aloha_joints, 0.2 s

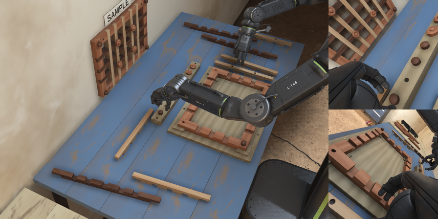R joints 42 49 -67 101 86 -54 -51, 427 -131 86, 0 0 -100, 2 100 0, 39, tips 12 14 105, 20 65 105, 5 65 105, -8 34 56, -18 33 50. L joints 39 36 -39 65 58 -49 -14, 624 284 73, -1 -1 -100, -92 39 1, 28, tips 13 -19 104, 20 -60 106, 6 -60 106, -9 -34 55, -18 -33 50. Torso joints 842. Base. Camera 173 1231 1102, 30 -64 -71, -90 -44 1
[0.689, 0.627, -0.688, 1.126, 1.018, -0.862, -0.243, 0.35, 0.013, -0.019, 0.104, 0.020, -0.060, 0.106, 0.006, -0.060, 0.106, -0.009, -0.034, 0.055, -0.018, -0.033, 0.050, 0.735, 0.860, -1.175, 1.770, 1.503, -0.945, -0.899, 0.48, 0.012, 0.014, 0.105, 0.020, 0.065, 0.105, 0.005, 0.065, 0.105, -0.008, 0.034, 0.056, -0.018, 0.033, 0.050, 0.842, 0.000, 0.000, 0.000]

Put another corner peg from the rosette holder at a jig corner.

[0.709, 0.583, -0.698, 1.043, 1.002, -0.819, -0.275, 0.36, 0.013, -0.019, 0.104, 0.020, -0.060, 0.106, 0.006, -0.061, 0.105, -0.009, -0.034, 0.055, -0.017, -0.032, 0.050, 0.735, 0.861, -1.174, 1.772, 1.503, -0.944, -0.898, 0.48, 0.012, 0.014, 0.105, 0.020, 0.065, 0.105, 0.005, 0.065, 0.105, -0.008, 0.034, 0.055, -0.018, 0.033, 0.050, 0.842, 0.000, 0.000, 0.000]
